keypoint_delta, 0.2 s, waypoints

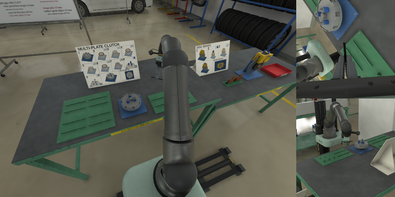R 60 473 604, -25 76 -60, 28 65 71, 5. Base. Camera 626, 0 75 66, 100 0 0

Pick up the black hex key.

R493503498473483497472480486 B500500500
